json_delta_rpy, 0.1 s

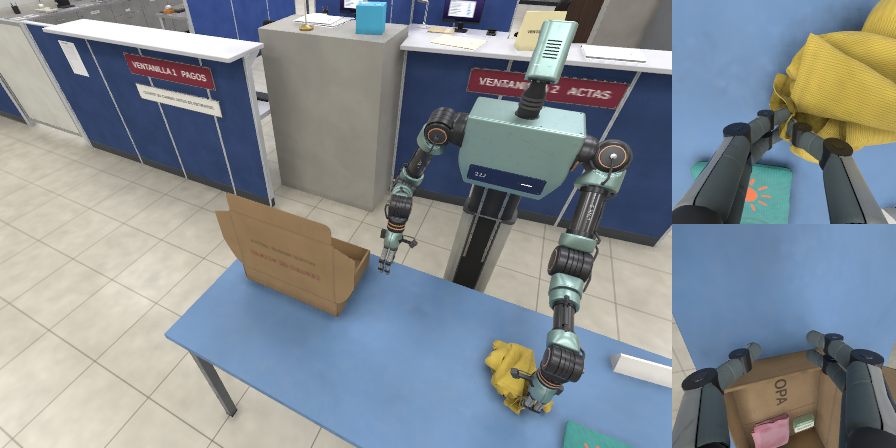R 384 -278 177, 27 0 -96, 96 0 27, 50, tips 0 -34 145, 12 33 147, -12 33 147. L 595 243 60, 0 0 -100, -100 0 0, 0, tips 0 6 146, 12 -1 147, -12 -3 147. Base. Camera 1195 -53 1122, -66 -35 -67, -45 89 -2

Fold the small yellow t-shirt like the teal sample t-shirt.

{"left": {"position": {"x": -1.2, "y": -3.2, "z": 14.8}, "rotation": {"roll": 0.1, "pitch": -2.8, "yaw": -2.1}}}
